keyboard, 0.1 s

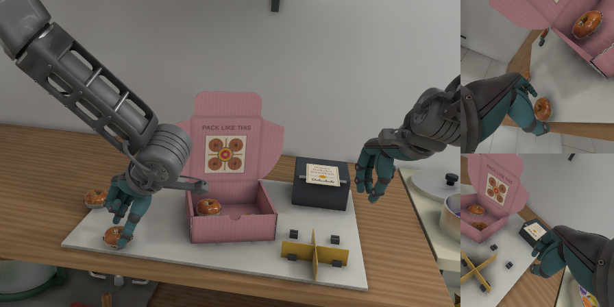R 274 368 758, -7 99 10, -17 -11 98, 16, tips 15 31 124, 24 62 125, 6 62 125, -10 40 66. L -177 458 733, -37 92 -12, 32 1 -95, 44, tips 15 -6 124, 15 -87 125, 6 -43 74, -10 -40 66. Base. Camera 497, 2 38 93, 100 -5 0

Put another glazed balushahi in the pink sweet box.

L> f3
